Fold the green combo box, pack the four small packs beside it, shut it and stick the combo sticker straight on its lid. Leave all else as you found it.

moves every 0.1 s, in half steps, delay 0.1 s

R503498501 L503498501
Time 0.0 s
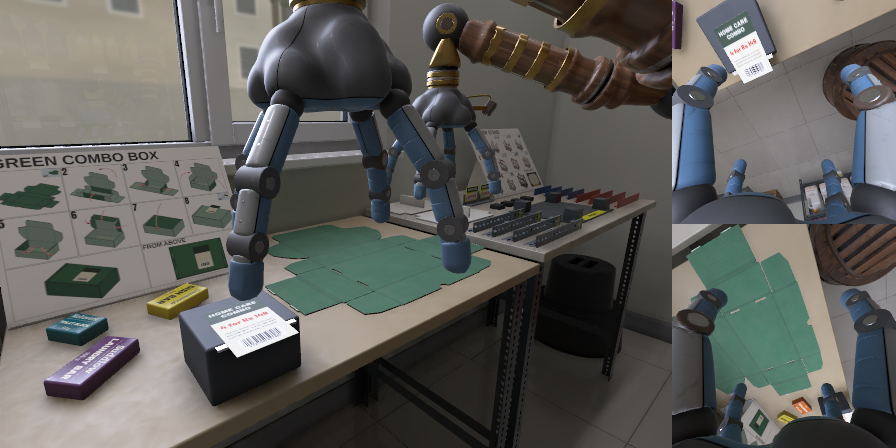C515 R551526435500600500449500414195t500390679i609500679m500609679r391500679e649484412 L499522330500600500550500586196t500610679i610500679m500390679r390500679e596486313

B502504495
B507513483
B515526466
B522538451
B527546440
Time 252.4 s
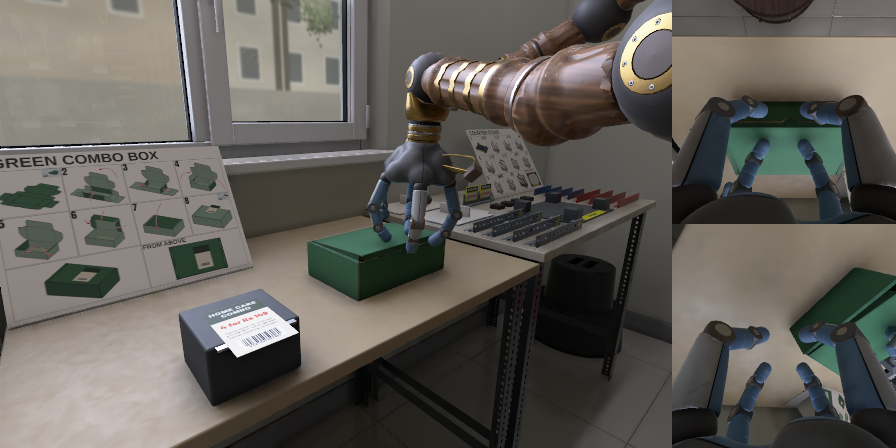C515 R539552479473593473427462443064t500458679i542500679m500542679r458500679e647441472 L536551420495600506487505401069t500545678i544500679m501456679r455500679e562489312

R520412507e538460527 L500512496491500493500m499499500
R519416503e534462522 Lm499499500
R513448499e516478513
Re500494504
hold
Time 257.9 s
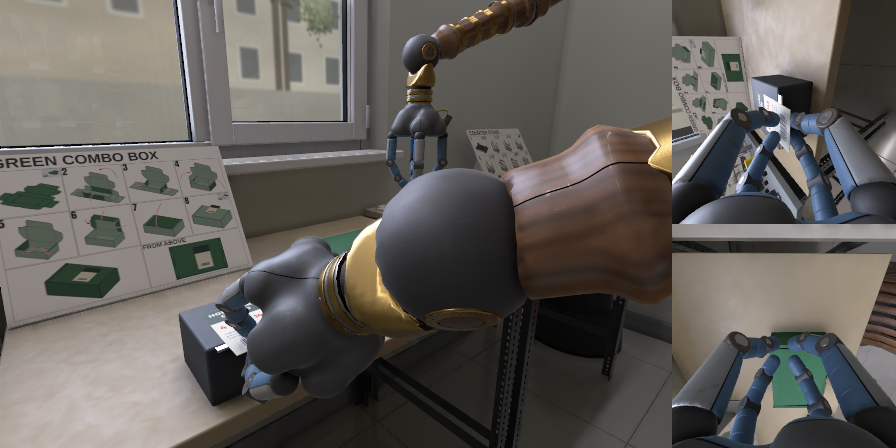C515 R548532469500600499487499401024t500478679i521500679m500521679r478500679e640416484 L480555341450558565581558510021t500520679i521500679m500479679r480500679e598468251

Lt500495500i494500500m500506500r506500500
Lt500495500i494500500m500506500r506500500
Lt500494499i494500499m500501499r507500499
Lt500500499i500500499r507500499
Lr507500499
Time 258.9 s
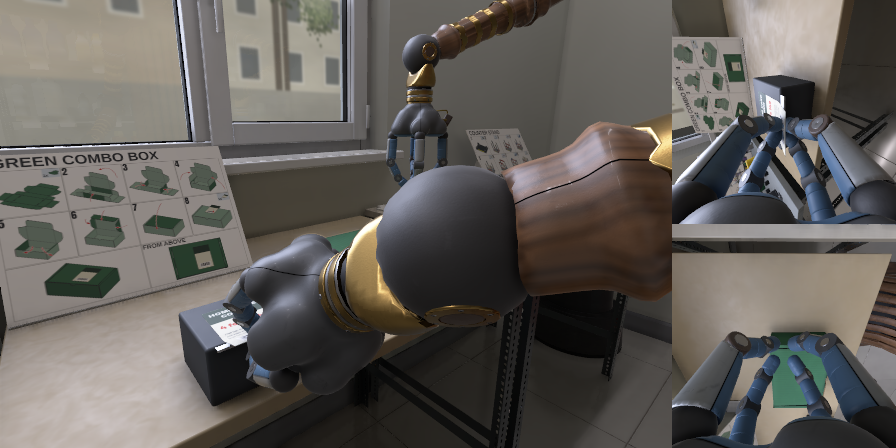C515 R548532469500600499487499401024t500478679i521500679m500521679r478500679e640416484 L480554341450557565581558511004t500510678i513498678m502487679r491499678e598468251

hold
Lr521502486
L504504494
L504502494
L504500494
L505498491
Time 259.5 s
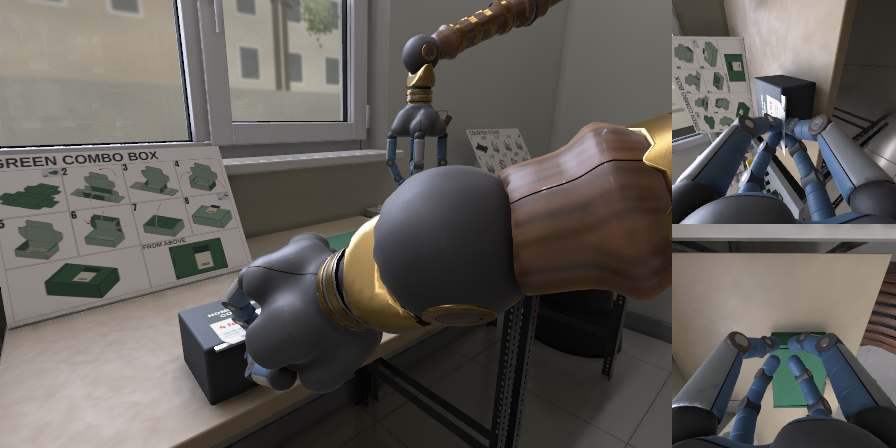C515 R547532469500600499487499401024t500478679i521500679m500521679r478500679e640416484 L479554342450557565581558511003t500509677i512498678m502487678r491498678e597468251

L505496491
L505494491m499521487
L505494496
L502494499t500490494i483501489m499517489r518502488
L500494500t500492496i486501492m499514492r514502491
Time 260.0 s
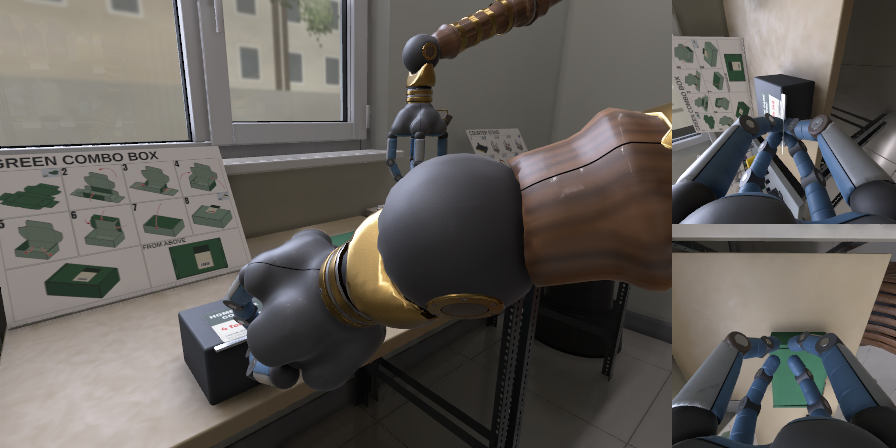C515 R548531468500600500488499401024t500478679i521500679m500521679r478500679e640416484 L480553340450558565581558511002t500509677i511499678m501488678r491498678e599467251

L499494498
L501496497t500492495
Lr515501491
Li486500491
hold
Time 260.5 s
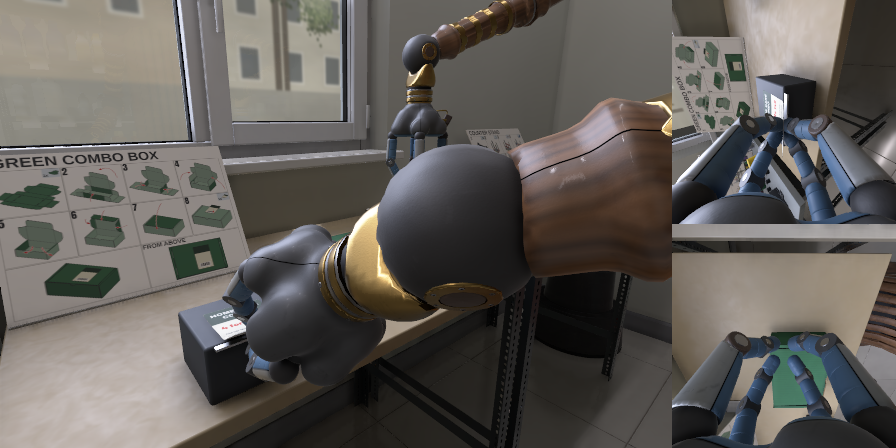C515 R548532469500600499487499401024t500478679i521500679m500521679r478500679e640416484 L480552341450558565581558510002t500510677i511499678m501488678r491499678e599467251

L502498499m500514492
L498486505497500497500
L491468515493500494500i486501492
L482452525490500491500t500491495i485501491m500515491r516501490
L476446530487500490500i486501492m500514492r515502491
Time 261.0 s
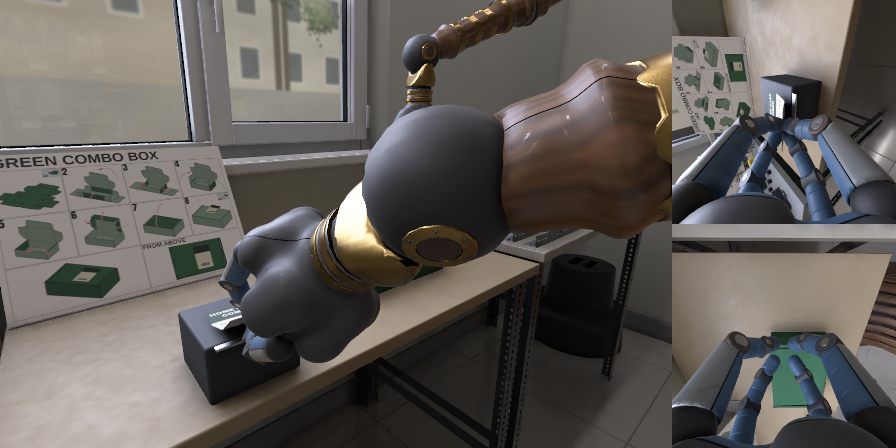C515 R547531469500600499487499401024t500478679i521500679m500521679r478500679e640416484 L479547343452561563582556509002t500510677i511499678m501488678r491499678e601468254

L472440536484500489500i485501491m500515491r516502490
L470434541486500488500t500490493i482501489m500517489r518502488
L478434549487500490500t500491495i484501491m500515491r516502490
L493440560491500493500t500490494i483501489m500516490r518502489
L515450570494500496500t500488493i480500488m500518489r520501487
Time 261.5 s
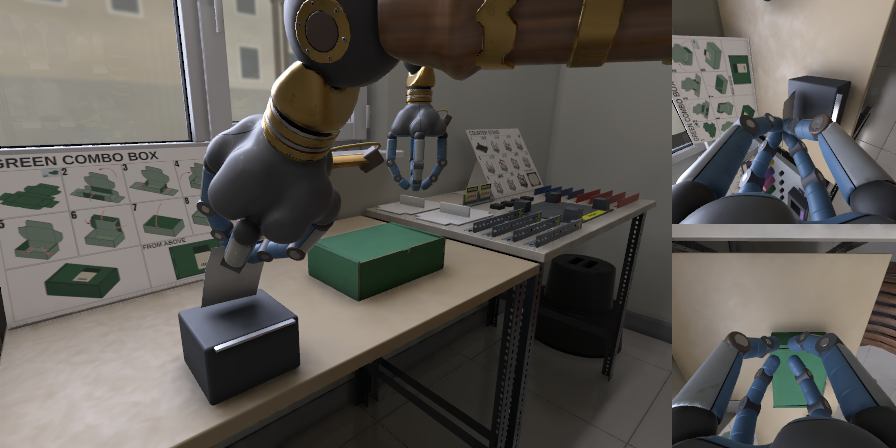C515 R547532469500600499487499401024t500478679i521500679m500521679r478500679e640416484 L472531354458573554587549502002t500510677i511500678m501488678r491499678e596476268

L539462579t500492495i486500491m500513492r515501491
L552472584
L556478585
L555486587
L550494590503500501500
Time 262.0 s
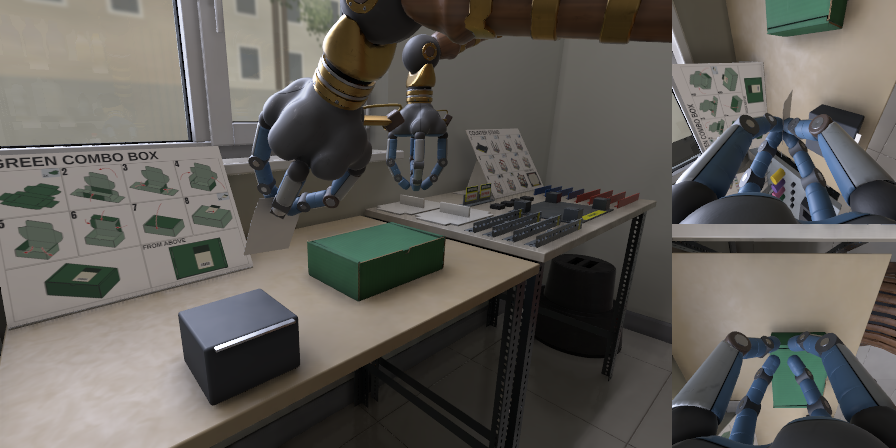C515 R548532469500600499487499401024t500478679i521500679m500521679r478500679e640416484 L484523376459574553588548501002t500510677i511499678m501488678r491499678e594479274

L547500593504500500500
L547504593
L547506593503502503500
L544508592
L550508590505500502500t500490494i484501490m500515491r517502489
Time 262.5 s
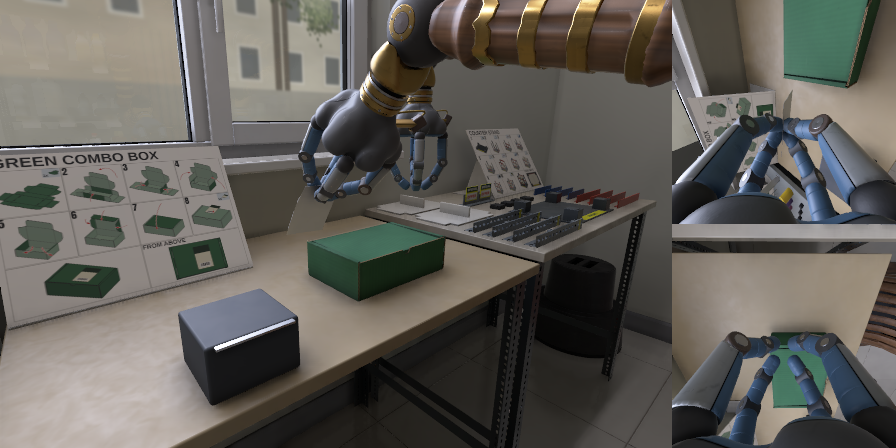C515 R548532469500600499487499401024t500478679i521500679m500521679r478500679e640416484 L496524402457572554587549502002t500510677i511499678m501488678r491499678e591482282

L553508586505500502500t500492496i486501492m500513493r515502491
L562510578505500502500t500490494i484501490m501515491r517502489
L571512569505500502500t500489493i482500488m501517489r519501487
L580514564506502504500t500487492i479500487m500519488r521501486
L583516562506502504500t500492495i486501491m500512492r514501491
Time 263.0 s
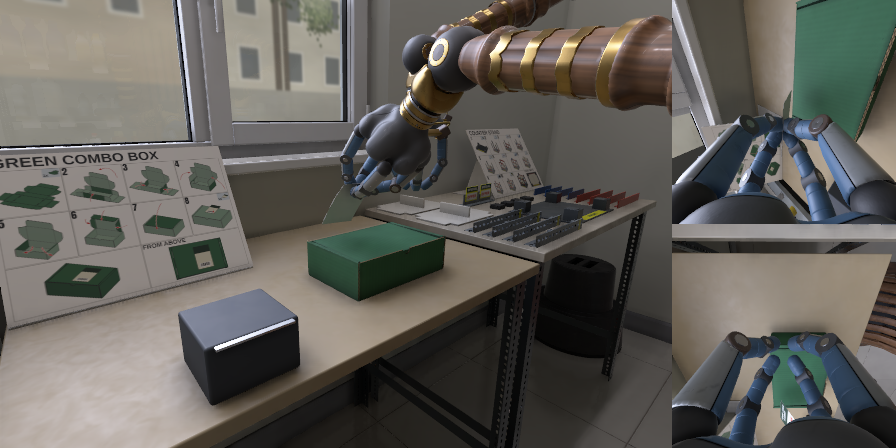C515 R548532469500600499487499401024t500478679i521500679m500521679r478500679e640416484 L513527425455569557586551505002t500510677i511499678m502488678r491499678e587485289

L562512543t500491495i485501491m500513492r515501490
L527504517t500492496i486501492m501512493r514501492
Lt500490495i484501490m501515492r517501490
Lt500492495i486501491m501512493r515501491
hold
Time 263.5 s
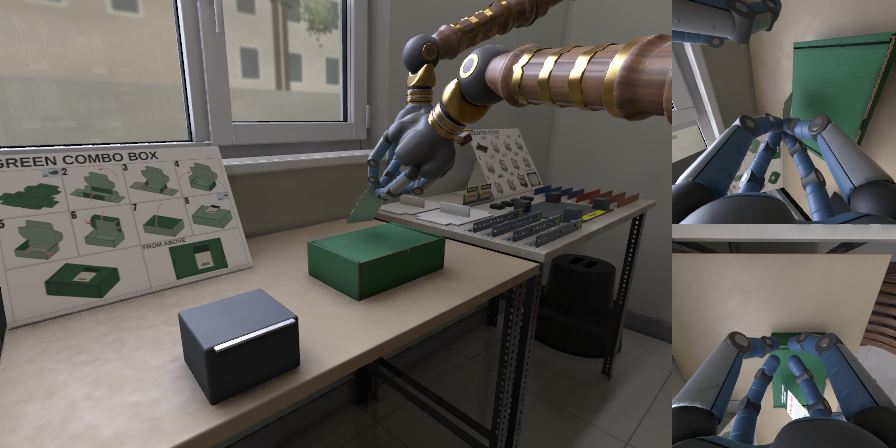C515 R548532469500600499487499401024t500478679i521500679m500521679r478500679e640416484 L523529433454567558585552506002t500510678i511499678m502488678r491499678e586485292

hold
R499500498502500499500 L500522496502502499500
R498502496 L501542493504504498500
L506546489504504500500t500491495i485501491m500513492r516501490
R494500492 L508540483t500492495i486500492m500512493r515501491
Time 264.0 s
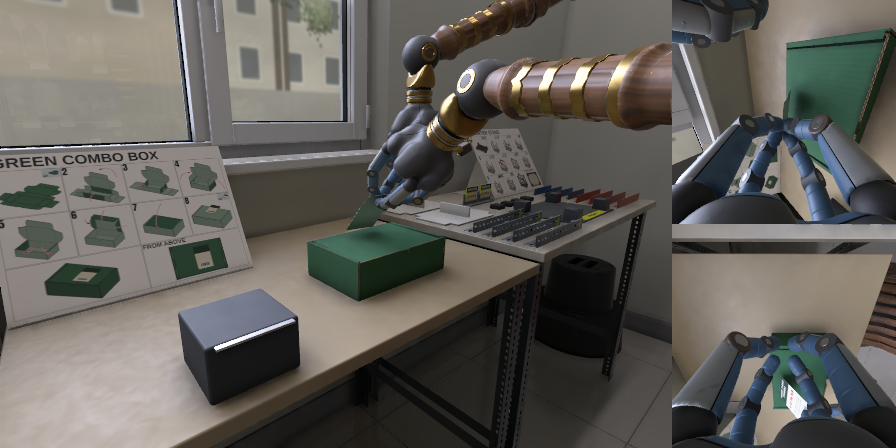C515 R547532469500600500487500401024t500478679i521500679m500521679r478500679e640416484 L523535432456567560585552505002t500510677i511500678m502488678r491499678e587485291

R466504471e460506489 L514536481503502503500
R434510448e424514476 L514532481505500502500e507496482
R416512436e411520466 L511534480505500502500e506496484
R415514434e413522461 L509534481503500503500
R423522433e418524457 L510536483503500503500
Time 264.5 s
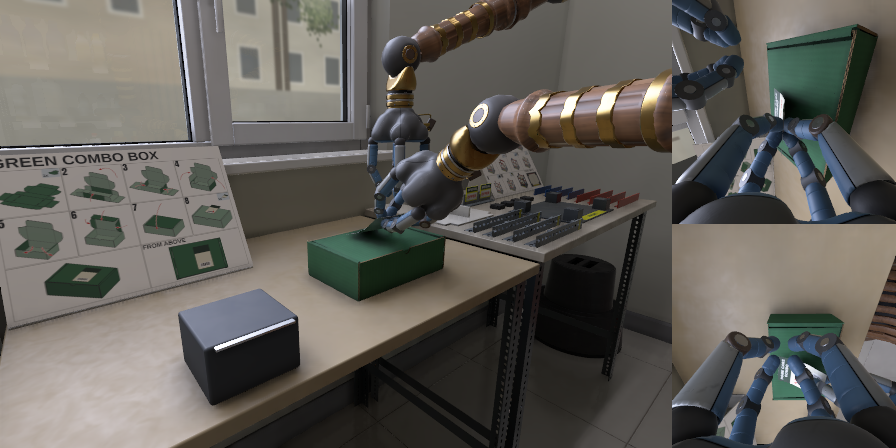C515 R533535458500600500487500401024t500478679i521500679m500521679r478500679e627419480 L527545428455564563584553506003t500510677i512499678m502488678r491499678e590483286

R432530433e425528452 L512532486503500503500m501512493e501498493
R443540439503500503500e436532452 L509520490e493500494
R458548448e450534454 Le496502500
R478552464504500505500e469532463
R492550482
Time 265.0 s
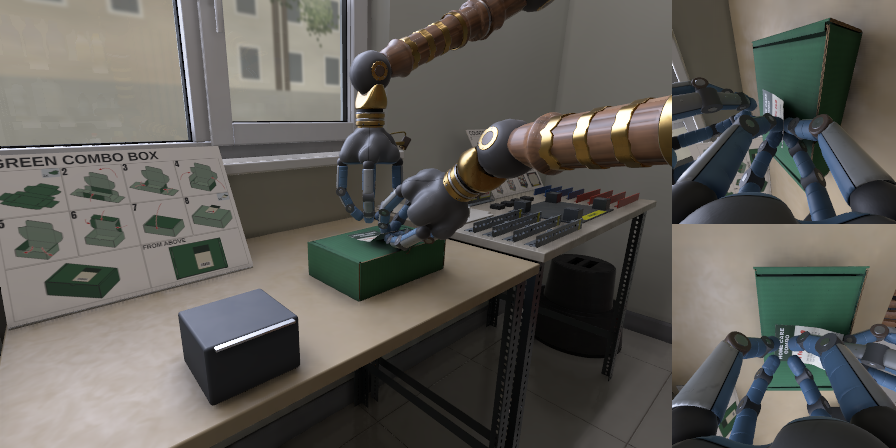C515 R517546442500600501487501401024t500478679i521500679m500521679r478500679e607426467 L528551426454562564583555507003t500510677i512499678m502488678r491499678e591483284

R499542494502500506500
R503532497
R504520498
R504518498 Lt500490495i484501490m499516490r517501489
Rr499500501 Lt500489493i481501488m499518488r520501487
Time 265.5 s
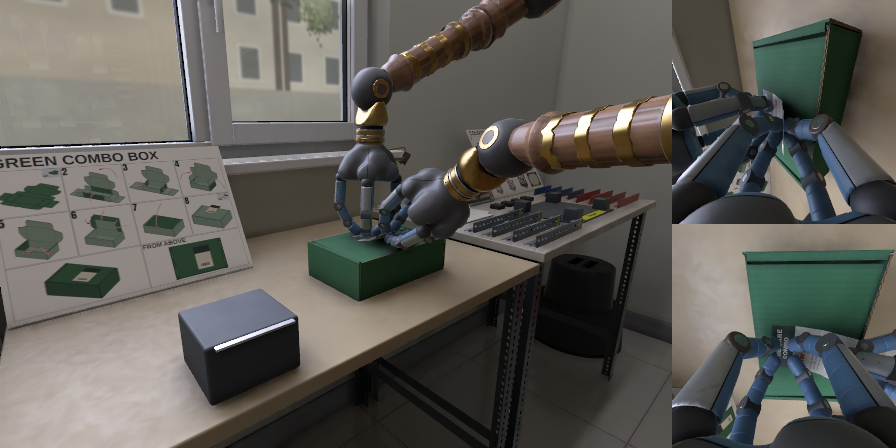C515 R516552441498600503487503401022t500479678i520500678m500521678r480500678e605431463 L528550426454562564583555507002t500510677i512499678m501488678r490499678e591482284

Rm499501501 Lt500487493i480501487m499520487r522501486
Lt500492495i487501492m499513492r514501491
Ri502499501r498500501 Lt500497499i496500498m500504498r505500498
Rt500499501 L502496499t500501500i501500500m500499500r499500500
Lt500502500i501500500m500499500r499500500
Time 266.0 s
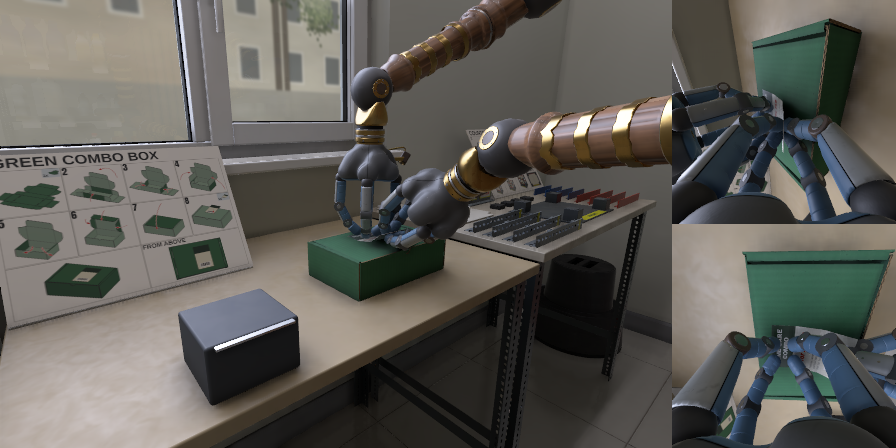C515 R516552441498600503487503401022t500479678i520500678m500521678r480500678e605431463 L528550426454562564583555507003t500510678i512499678m501487678r490499679e591483284

Rm499501502 L502496499t500502500i502500500m500498500r498500500
Ri502499502r497500501 L502496499t500503500i502500500m500498500r497500500
Ri503499502m499502502 L501496497t500507501i505500500m500495500r492500500
Rt500499501 L503496497t500513501i511501500m499488500r483500500
Rm498503502 L505494496t500516501i516501500m499484500r475500500
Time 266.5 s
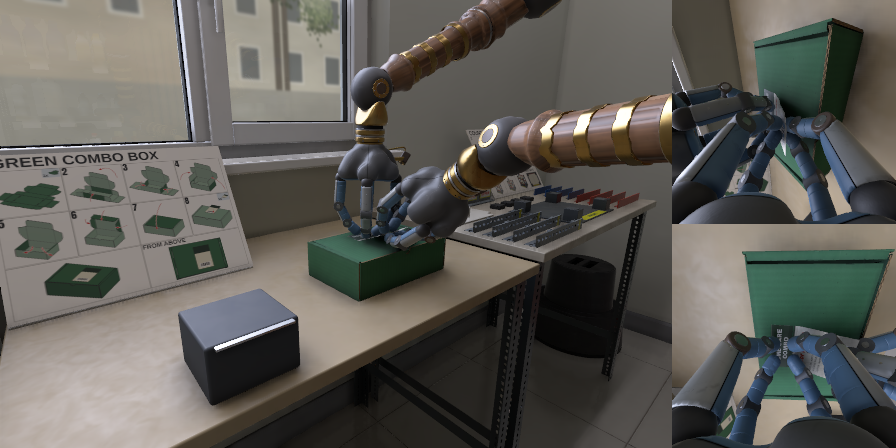C515 R516552441498600503487503401022t500479679i520500678m501520679r479500679e605431463 L528550426454562564583555507011t500513677i517499678m501483678r488500677e591483284

Rr498500501 Lt500521503i512501501m499488501r473498501
L509494492t500521504r472496503
Rt500497502 L508494492t500515502r489500503
Rm498504502r498499502 L509498492i502500501m500494502r493502504
Rm498505502 L513500490t500497499i495500498m500502499r497502501
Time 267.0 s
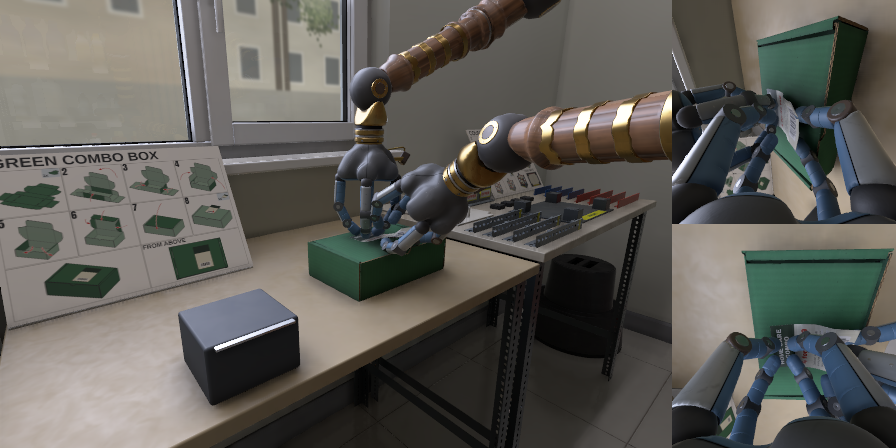C515 R516552441498600502487502401020t500480678i521499678m500520678r479501678e605431463 L527548426453561564583555508043t500535679i529500679m500473678r465498677e591483284

Rt500496502 L513500486t500487496i488500494m500511494r508503496
Ri503500502 L509500485t500481493i480500489m500520489r516503492
Rt500495502 L509500485502500499500t500486494m500517491r516502493
Rm499505503r497498502 L512500482t500495499i495500498m500506498r507500498
Ri503501503m499506503 L515498480t500512506i518500509m500482509r491500508
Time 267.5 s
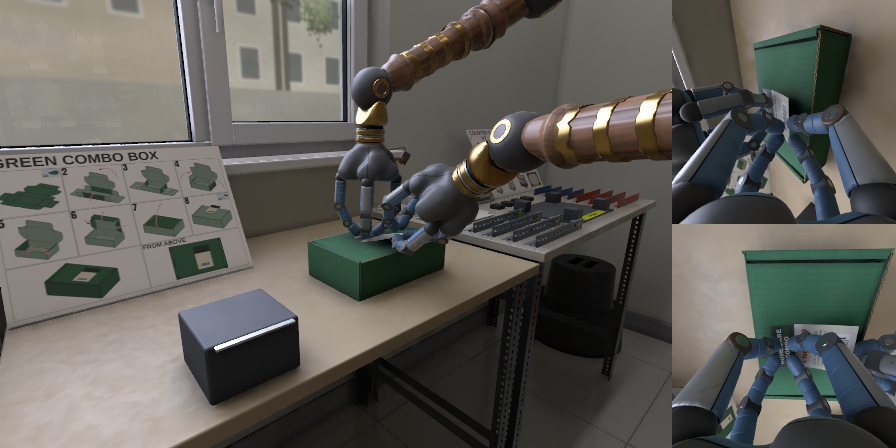C515 R516552441497600503487503401020t500480679i521499678m499520678r479501679e605431463 L531548422454562564583555507011t500518672i512501669m499488669r480500670e594481281

Rt500495502i503501502 L510498487
Rt500495502 Lt500509504
Rt500495502m500506502
Ri503502502
Rm500507502
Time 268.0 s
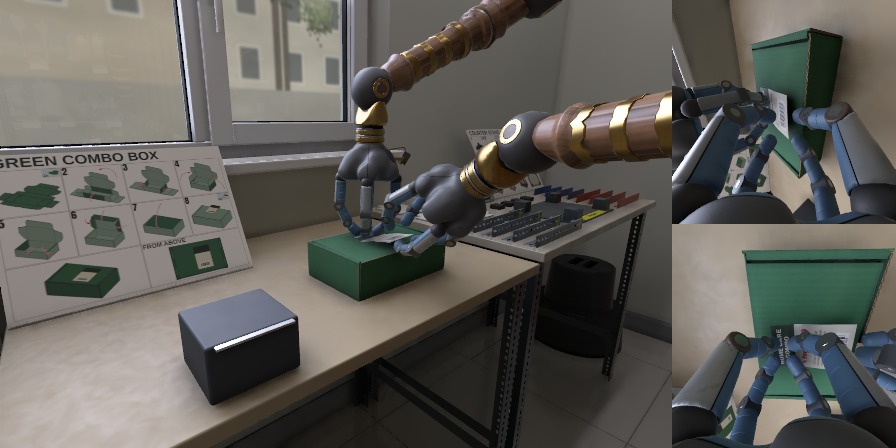C515 R516552441497600503487502401022t500479679i521499679m499521679r479501679e605431463 L533548420454562564583555507042t500531679i530500678m499470678r470500679e596480278

Rr497498501
hold
Rm501505502r497497501 L500500500
Ri504502503m501505503
Rm501504503
hold
Rm502504503
R506510499t500489502i511503502m502511502r491499501 L507492480497500499500
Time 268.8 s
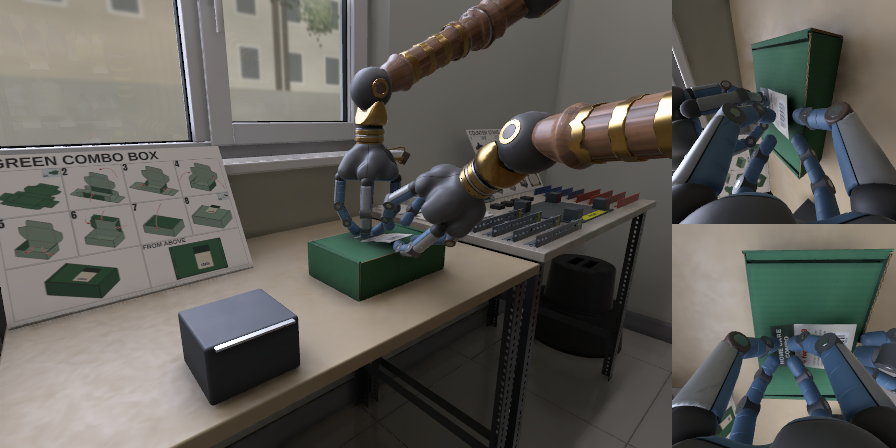C515 R516552441498600503488502401024t500479679i521499679m499522679r478499679e605431463 L532548420454562564583555507042t500531679i530500678m499470678r470500679e596480279

R509492496499496498500t500482501i518503502m502518502r484500501 L517480443496498500500e511482450
R518478486499486498500t500481501i520503502m502520502r483501501 L508470418493496499500e504474429
R526468476497474499500t500492500i510500500m500511500r493501500 L482464412492496497500e493476433
R532476469499468498500t500503499i499498498m499498498r501501499 L453464420491498495500
R535494465499466498500t500507499i495498498m499494498r504501499 L433470431491500493500
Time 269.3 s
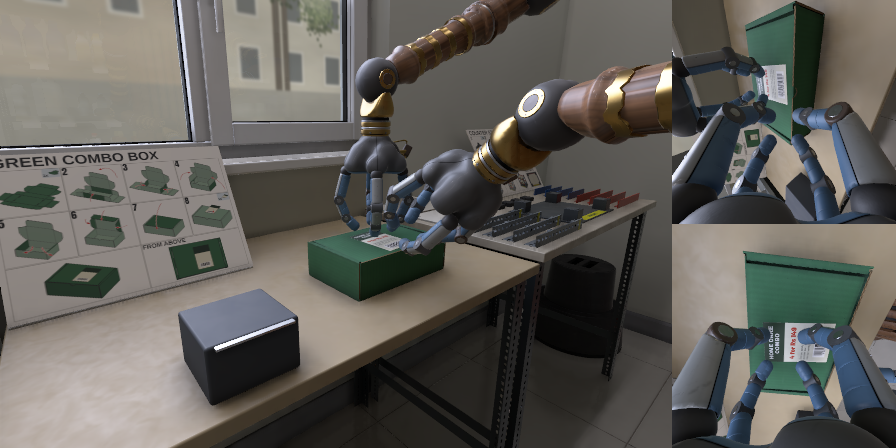C515 R520547438499600501501501400060t500460680i538502680m501540680r463499680e607428466 L531542403454566560585553506042t500531679i530500678m500470678r470500679e597475265

R533512466502470499500i495499499m499494499e503496503 L417472440491500493500
R523524477503480501500e499502498 L411472445491500493500
R514528487503488501500t500501500m500498500r501500500 L410474447489498494500
R508528494 L410474447488498492500
R503520497501498502500 L432478459491500495500
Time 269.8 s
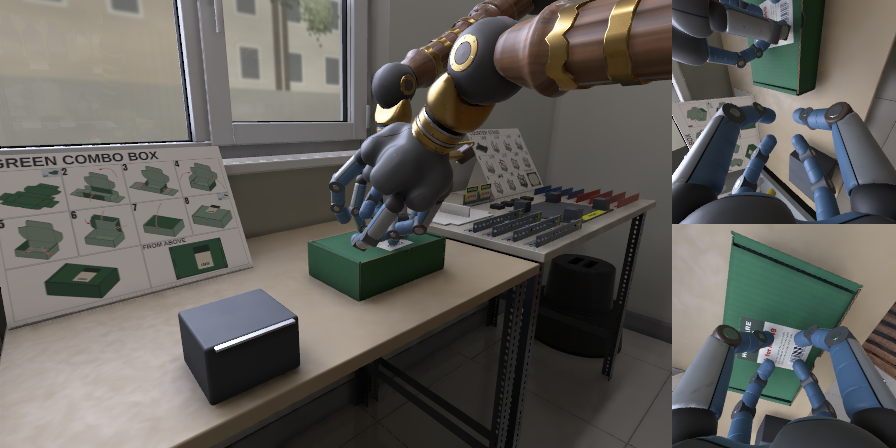C515 R526552431498600503522503402046t500467679i533500679m500533679r467500679e609428467 L508534387459574553588547501042t500531679i530500678m500470679r470500679e587474258

R504516498 L470490480497500497500
hold
Rm500501501 L501500502
Ri500500501r500501501
hold
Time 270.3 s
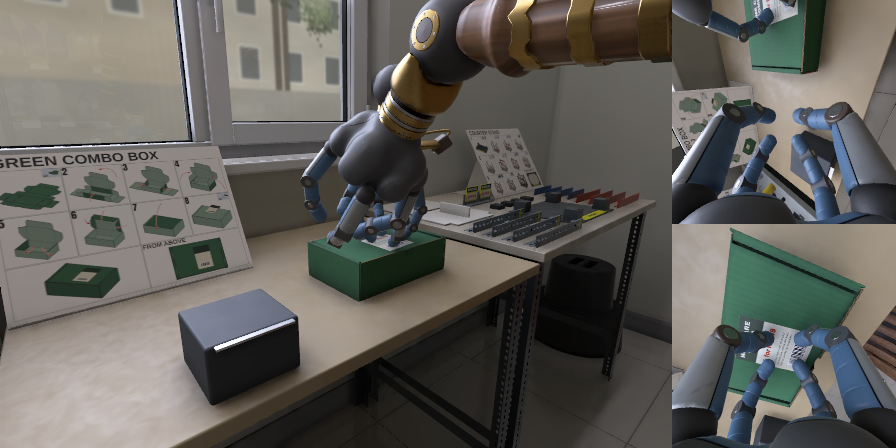C515 R526552431498600503522504403046t500467679i533500678m500532678r467499679e609429467 L501532383461577551589545500042t500531679i530500678m500470679r470500679e584475258

Rr500502501
R507502501499502498500t500493500i507499501m500508501r493502501 Lt500506500i506500500m500494500r494500500
R511476504497504497500t500486500i514499501m500515501r486502500 Lt500511500i512500500m500488500r488500500
R525450513495508498500t500486500i517500500m500517500r481501500 Lt500515500i516500500m500484500r484500500
R545432524497512497500t500492500i510500500m500509500r489500500e545462544 Lt500511500
R563434534499516498500i503500500r497499500e560460548
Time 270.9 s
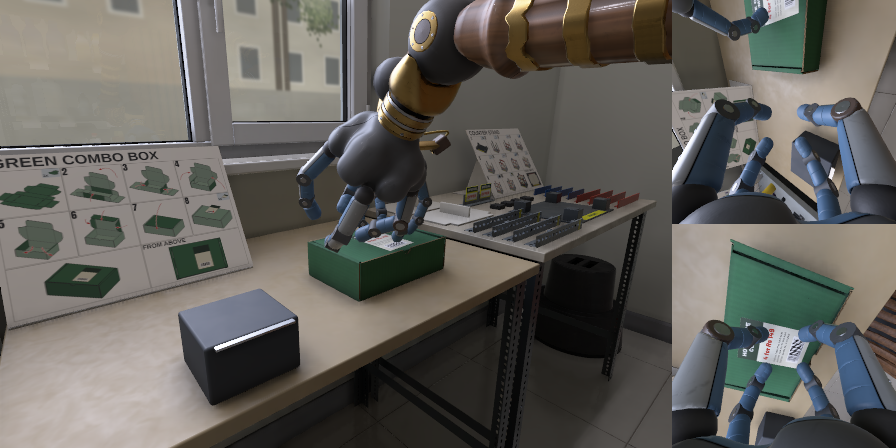C515 R528547433499600501519501402071t500455679i544500679m500545679r455501679e612426470 L501533383461577551589545500063t500542679i540500678m500459678r459500679e584476258

R573444543499520498500e574466546
R579458553500524500500e586472543
R583470560500524500500m500499500e590476537 Li501500500
R585478561499524498500e594480531
R584480564499524498500e592480526
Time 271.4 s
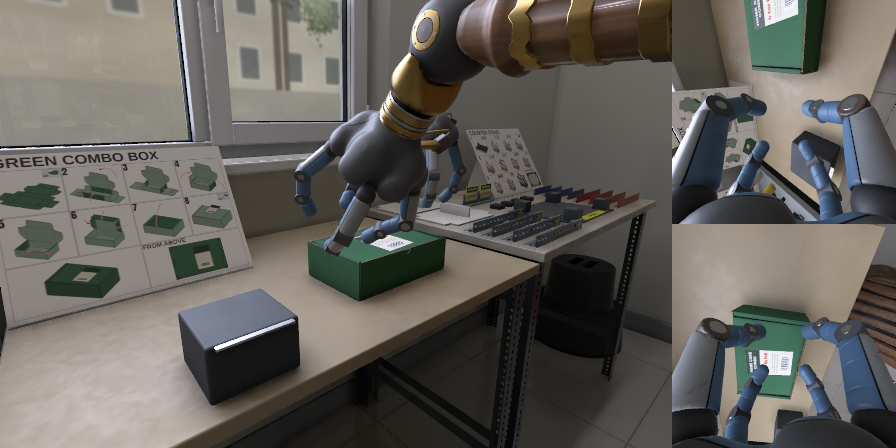C515 R548534445499600501500501400077t500452679i548500679m500548679r452500679e634417482 L501532383461577551589545500076t500548679i547500679m500452679r452500679e584475258

R564484548499518498500e571484517
R531494521499508498500e531492506
hold
R498500496
hold
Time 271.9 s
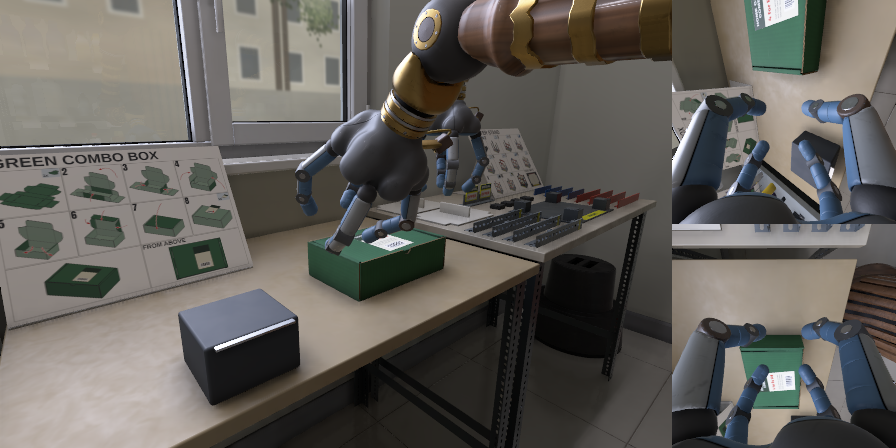C515 R561531455499600500487500401076t500452679i548500679m500548679r452500679e649414486 L502532383461577551589545500076t500548679i548500679m500452679r452500679e584475258

hold
hold
hold
hold
hold
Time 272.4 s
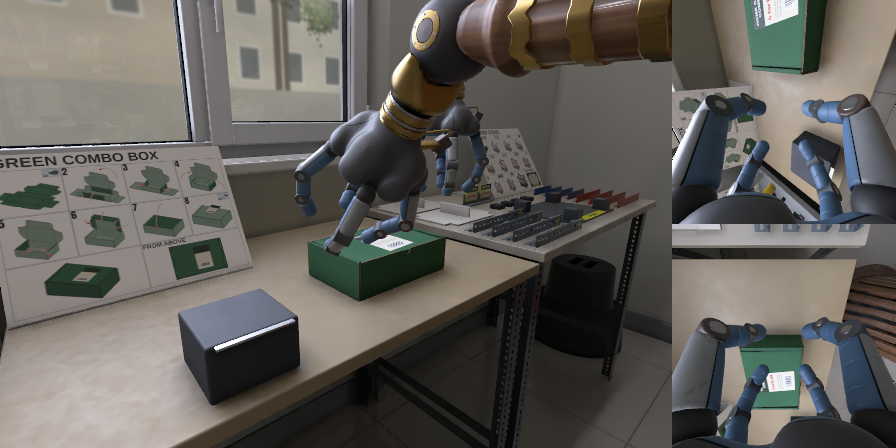C515 R561531455500600500487500401076t500452679i548500679m500548679r452500679e649414486 L501532383461577551589545500076t500548679i548500679m500452679r452500679e584475258

hold
hold
hold
hold
hold
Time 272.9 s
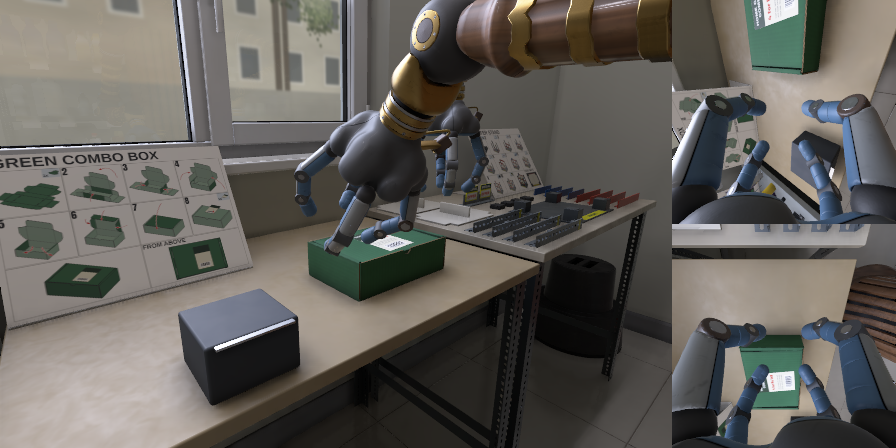C515 R561531455500600500487500401076t500452679i548500679m500548679r452500679e649414486 L501532383461577551589545500076t500548679i548500679m500452679r452500679e584475258

hold
hold
hold
hold
hold
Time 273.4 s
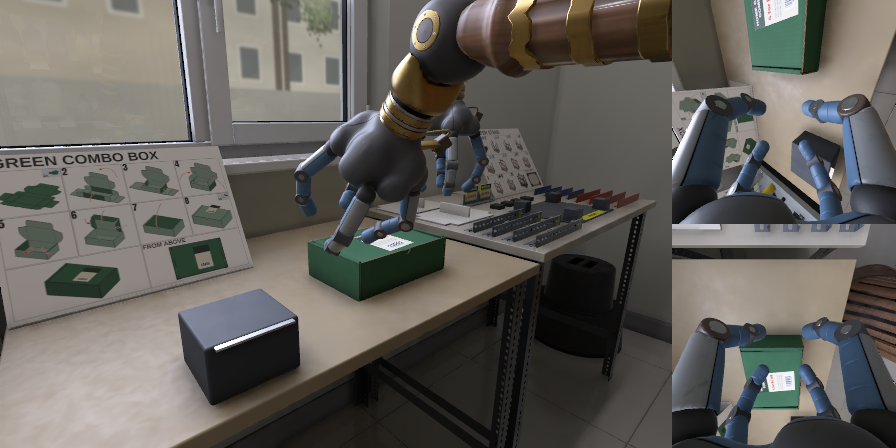C515 R561531455500600500487500401076t500452679i548500679m500548679r452500679e649414486 L501532383461577551589545500076t500548679i548500679m500452679r452500679e584475258

done
